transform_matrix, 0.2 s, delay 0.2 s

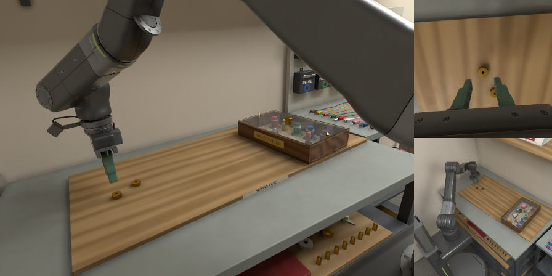R 629 366 85, 0 0 -100, 100 9 0, 39. Base. Camera 27 353 381, 85 -37 -38, -44 -90 -9
matrix: -0.093 0.996 0.001 0.629 0.996 0.093 0.001 0.366 0.001 0.001 -1.000 0.085; gripper: 0.039
base: 0.000 0.000 0.000

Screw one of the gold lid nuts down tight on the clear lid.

matrix: -0.093 0.996 0.000 0.629 0.996 0.093 0.001 0.366 0.001 0.000 -1.000 0.071; gripper: 0.036
